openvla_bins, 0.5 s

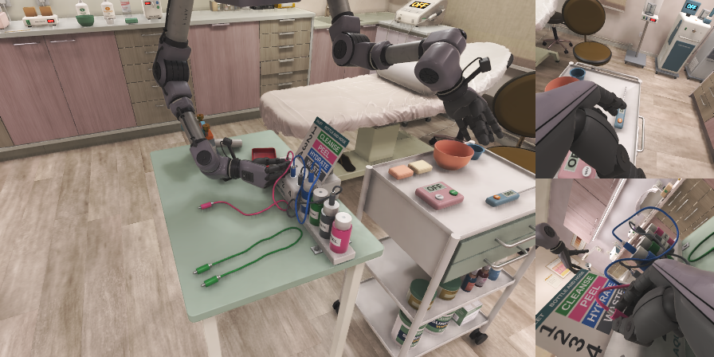R 52 -47 1003, 89 -25 38, 45 50 -74, 7, tips 16 36 124, 21 58 127, 5 58 126, -12 43 56, -28 41 51. L 529 -97 778, 36 93 -10, -68 18 -71, 96, tips 15 12 123, 26 -105 124, 5 -106 125, -16 -106 122, -40 -102 103. Base. Camera 623, 0 -82 -57

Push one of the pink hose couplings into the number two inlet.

127 129 133 128 128 128 0 128 128 128 128 128 128 128 126 127 128 128 128 128 128 128 128 128 128 128 128 128 255 128 128 128 128 128 128 128 128 128 128 128 128 128 128 128 128 128 128
